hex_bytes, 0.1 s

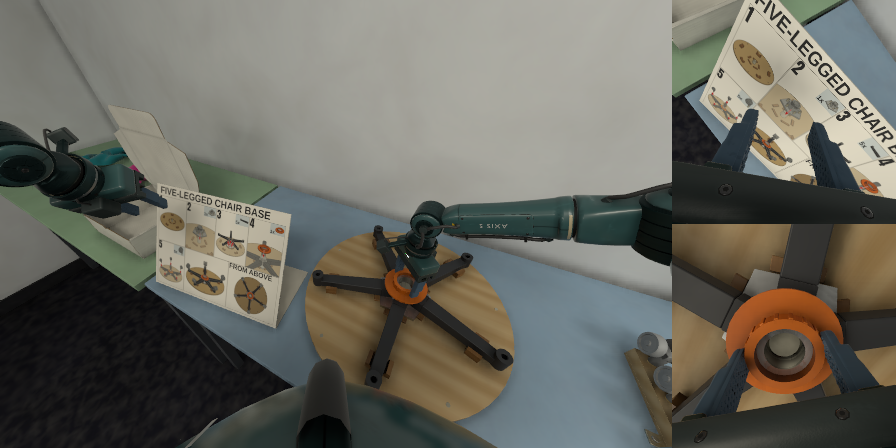R 187 495 359, -2 100 0, -28 -1 96, 68. L -396 272 383, -2 79 61, 96 -15 22, 48. Base. Camera 579, 0 64 77, 100 0 0

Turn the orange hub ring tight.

8038088018197FBA9B76C8008008008008008008F7800800800
